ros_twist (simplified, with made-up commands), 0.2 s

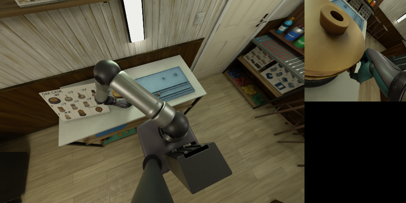R 415 233 102, -2 -1 -100, -12 -99 1, 17, tips 15 24 124, 15 67 126, 6 45 63, -10 43 56, -22 42 51. Base. Camera 1 135 918, 41 -15 -90, -35 -94 0

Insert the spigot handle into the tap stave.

twist: {linear: {x: -0.001, y: 0.000, z: -0.010}, angular: {x: 0.00, y: 0.00, z: 0.00}}
gripper: {position: 0.002}
thumb: {thumb_x: 0.000, thumb_y: 0.000, thumb_z: 0.000}
index: {index_x: 0.000, index_y: 0.000, index_z: 0.000}
middle: {middle_x: 0.000, middle_y: 0.000, middle_z: 0.000}
ring: {ring_x: 0.000, ring_y: 0.000, ring_z: 0.000}
little: {little_x: 0.000, little_y: 0.000, little_z: 0.000}
cmd_vel: {linear: {x: 0.000, y: 0.000}, angular: {z: 0.00}}
